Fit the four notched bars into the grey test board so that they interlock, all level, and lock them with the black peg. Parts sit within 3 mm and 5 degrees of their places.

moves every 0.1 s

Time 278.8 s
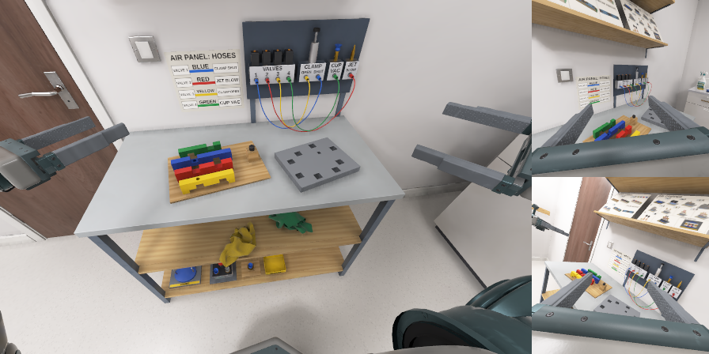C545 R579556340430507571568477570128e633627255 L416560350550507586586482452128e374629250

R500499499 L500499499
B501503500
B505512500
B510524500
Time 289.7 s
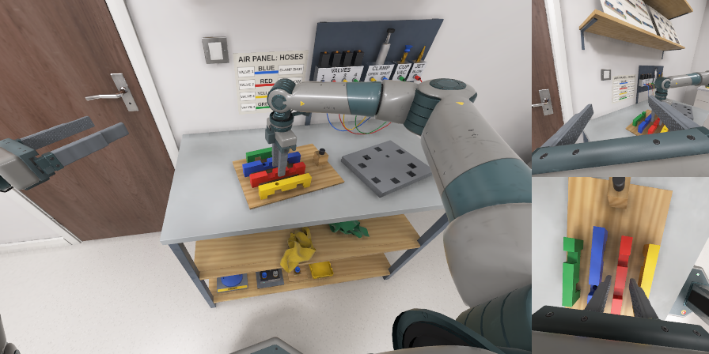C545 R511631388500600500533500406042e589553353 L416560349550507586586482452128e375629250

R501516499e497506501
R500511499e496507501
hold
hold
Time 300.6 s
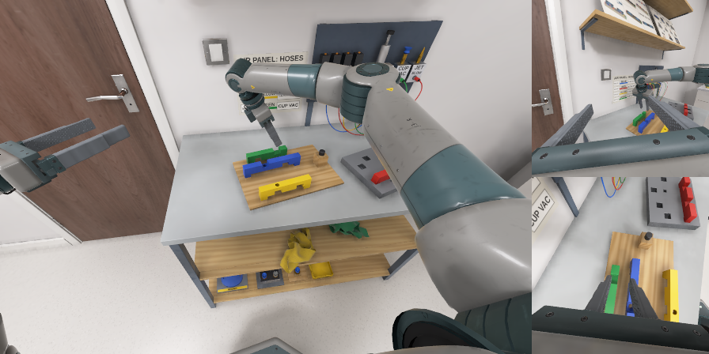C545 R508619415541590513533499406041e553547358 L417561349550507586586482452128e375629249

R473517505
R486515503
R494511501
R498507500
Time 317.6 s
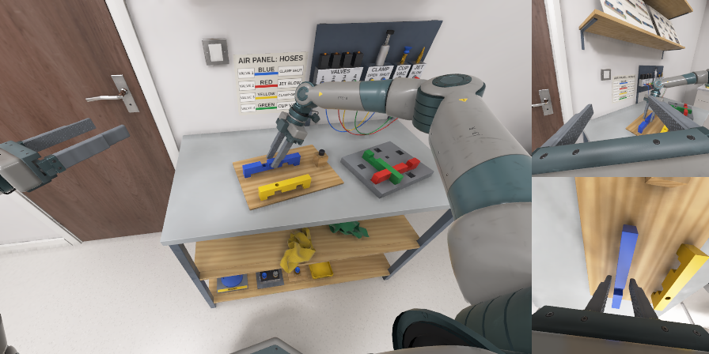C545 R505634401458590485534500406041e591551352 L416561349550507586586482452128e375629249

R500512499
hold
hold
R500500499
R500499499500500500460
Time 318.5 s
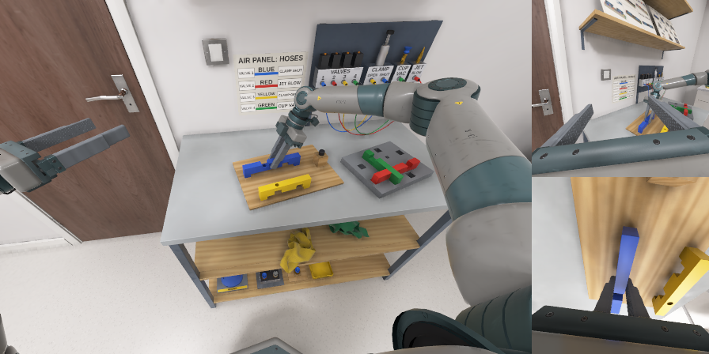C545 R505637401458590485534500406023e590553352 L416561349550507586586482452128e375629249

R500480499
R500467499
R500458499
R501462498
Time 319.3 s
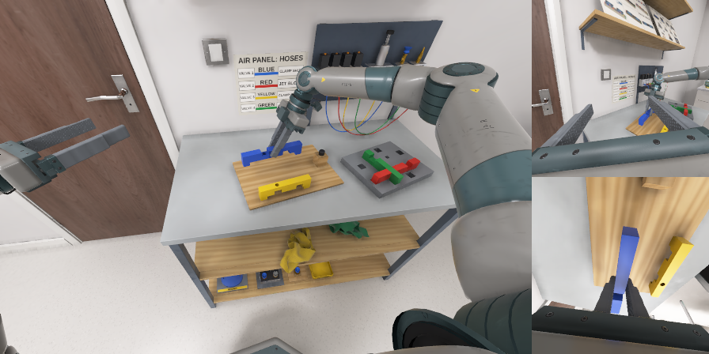C545 R505623401458590485534500406023e592545352 L416561349550507586586482452128e375629249

hold
R509489499500497500500
R518481499500493500500
R526480500500487500500
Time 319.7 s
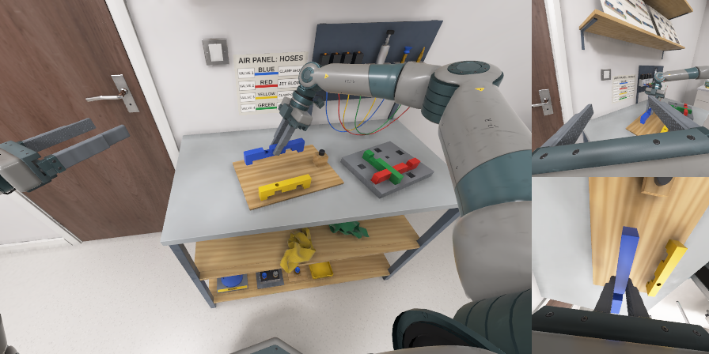C545 R508619401459590483538500407023e593545351 L416561349550507586586482452128e375629249

R530486499500481500500
R530493499500478500500
R529496498500476500500
R527498498500475500500
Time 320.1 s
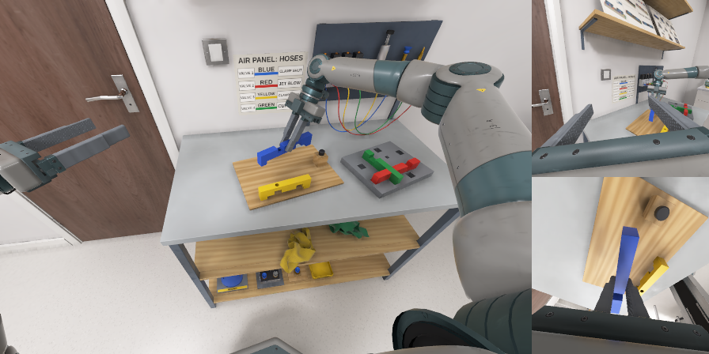C545 R518617401464590474559500420023e593545351 L416561349550507586586482452128e375629249

R527498498500475500500
R527499498500475500500
R528499498500475500500
R528499499500475500500
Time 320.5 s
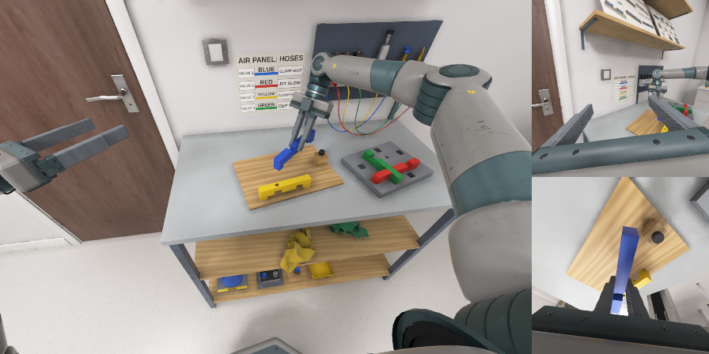C545 R527617401473589465580501440023e590546352 L416561349550507586586482452128e375629249

R528499499500475499500
R528499499500475499500
R528499499500475499500
R528498499500475500500
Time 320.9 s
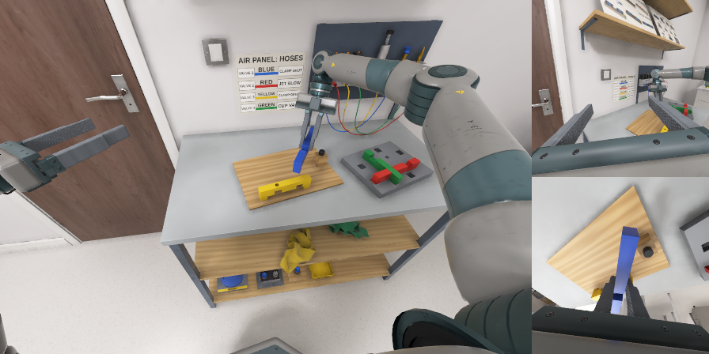C545 R536617401484590458594500465023e586547354 L416561349550507586586482452128e375629249

R528498500500475500500
R529498500500475500500
R529499500500475500500e487497504
R529499500501475499500e491496503
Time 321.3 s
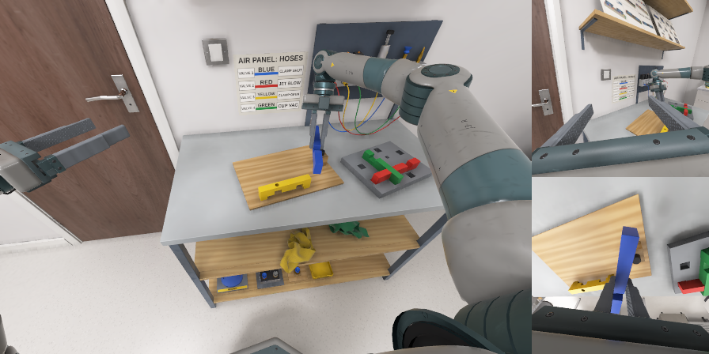C545 R545617402496589455600501493023e583547354 L416561349550507586586482452128e375629248

R528498500501474499500
R528498501501474499500
R528498501500475500500
R528499501500475500500
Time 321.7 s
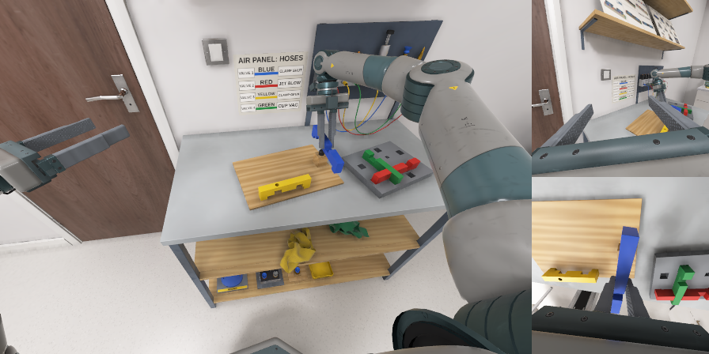C545 R554617403509590457598500522023e583545354 L416561349550507586586482452128e375629249

R529499501500475500500
R529499502500475500500
R528498502500475500500
R528498502500475500500
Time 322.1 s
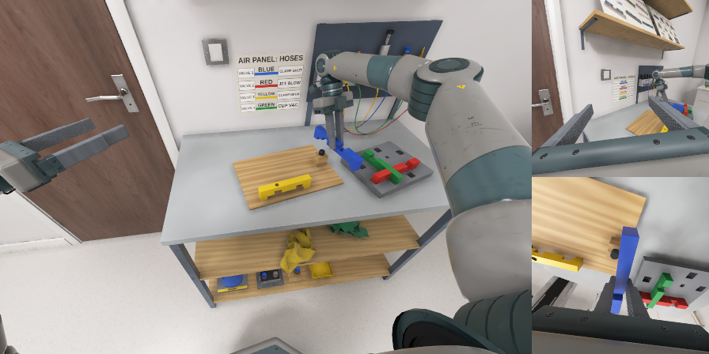C545 R564617404521590461587501549023e586544353 L416561349550507586586482452128e375629249

R528498502500475500500
R528499502500475499500
R527499503500475499500
R527499503500475500500
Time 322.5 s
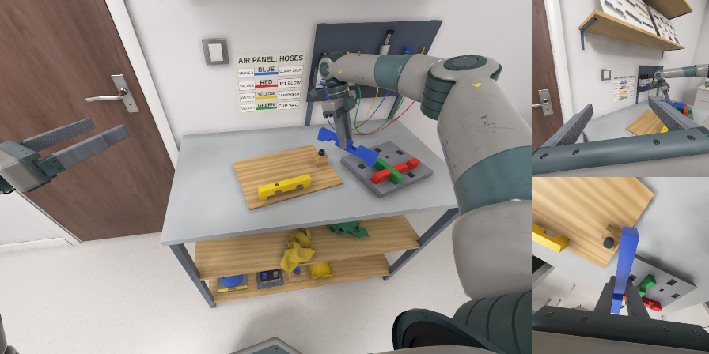C545 R573617405532590469569500572023e591542352 L416561349550507586586482452128e375629249

R527498504500475500500
R527498503500476500500
R527498503500475500500
R527499503500475500500
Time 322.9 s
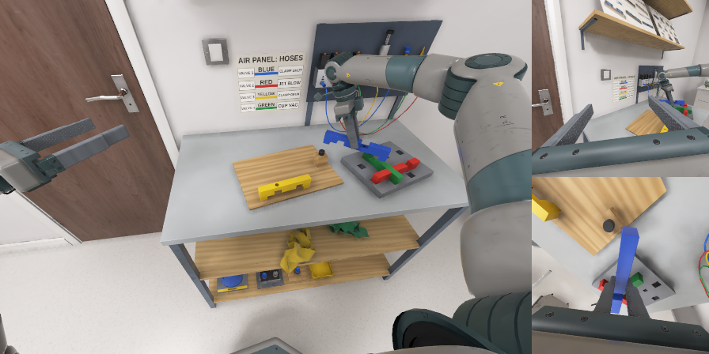C545 R582617406539590479546500589023e598541349 L416561349550507586586482452128e375629249

R526498504500475500500
R526498504500475500500e521494489
R526498504500475500500
R525499504500475500500
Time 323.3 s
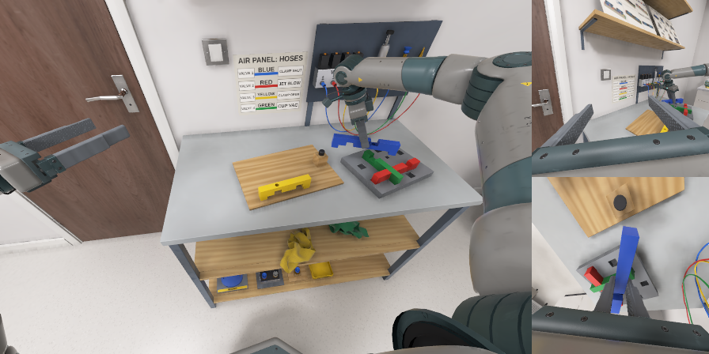C545 R590617408543590491519500598023e606539345 L416561349550507586586482452128e375630249

R525498504500475500500
R525499504500476500500
R525498504500476500500
R524498504500475500500
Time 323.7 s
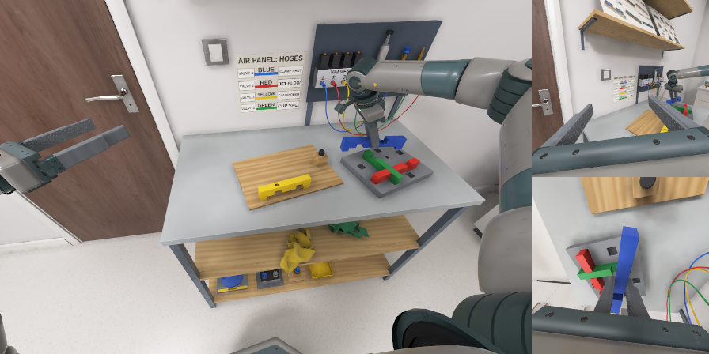C545 R598617410544590502494501600023e615539339 L416561349550507586586482452128e375630249

R525498504500475500500
R528500504501475500500
R532502504501477500500
R532507503501483500500
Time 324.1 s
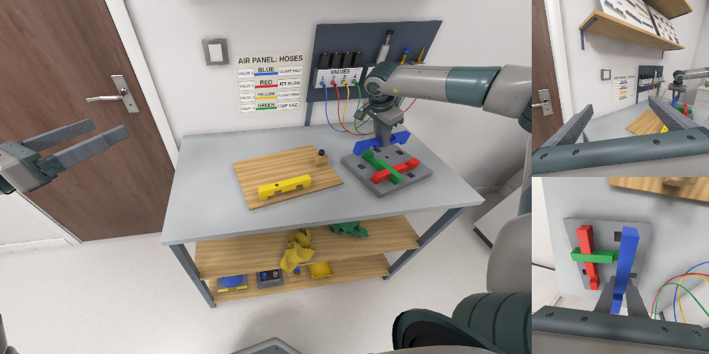C545 R608618412541590516464500593023e625540332 L416561349550507586586482452128e375630249

R528512502500490500500
R518513500
R509511500
R503507499
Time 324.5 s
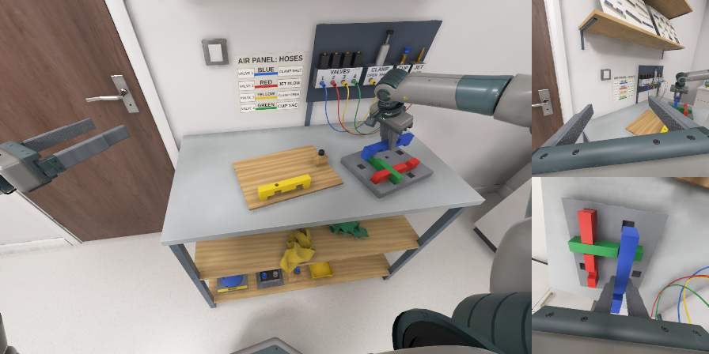C545 R614622413540590518458500591023e629542328 L416561349550507586586482452128e374630249

R501504499
R500501498
R500500498
hold
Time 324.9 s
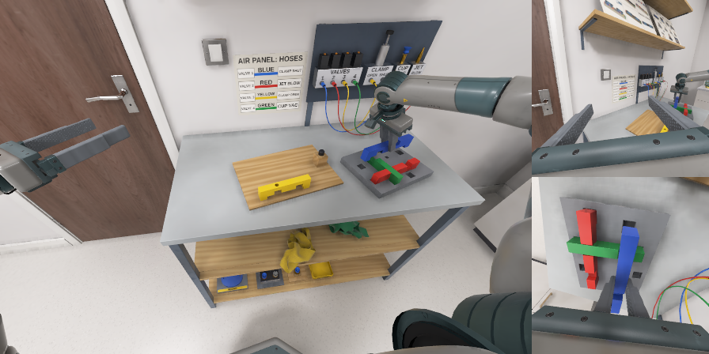C545 R614624412540590518458500591023e629543328 L416561349550507586586482452128e375630249

R499499499500499500500
hold
hold
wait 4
R498497499
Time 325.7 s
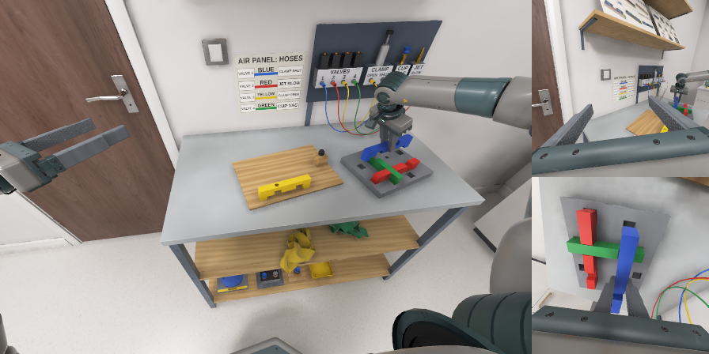C545 R614624413540590518457500590023e629543328 L416561349550507586586482452128e375630249

hold
hold
R499499498501500499500
R499502498501501499500
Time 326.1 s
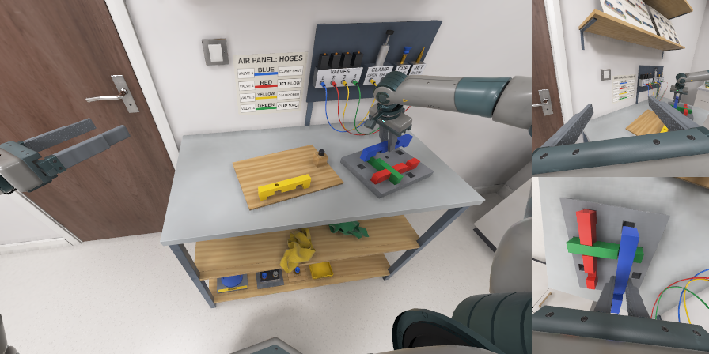C545 R614624413540590519457500590023e629543328 L416561349550507586586482452128e375630249

R499504498e496500504
R499505498e495499505
R499505498
R500505499
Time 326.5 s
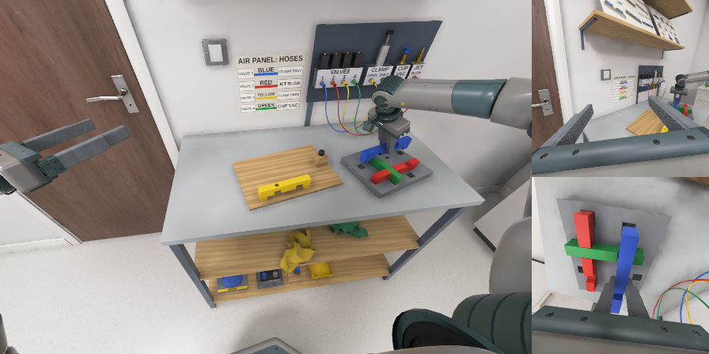C545 R614626412541589519458500591023e629543329 L416562349550507586586482452128e375630249

R500506499
R500506499
R499506498
R499506498
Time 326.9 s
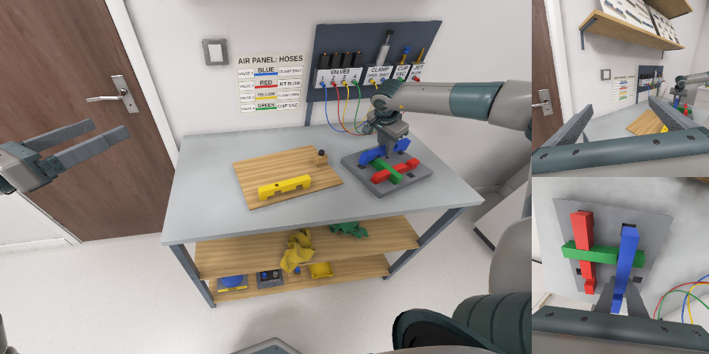C545 R614628412541589519458500591023e629544329 L416562349550507586586482452128e375630249

R499506498
R500506499
R500505499
R499505499
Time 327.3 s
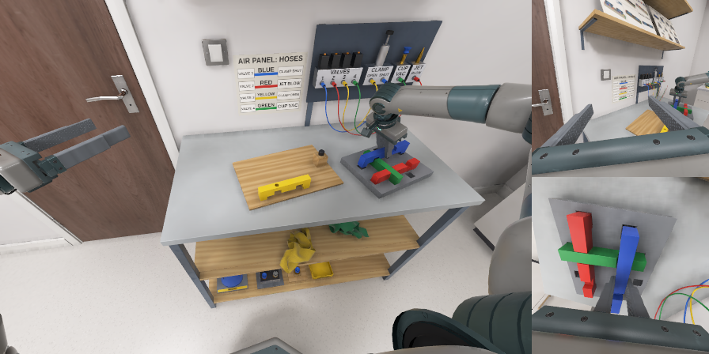C545 R614631412541589519458500591023e628545330 L416562349550507586586482452128e375630249

R499505499
R499506499
R500506499
R500506499
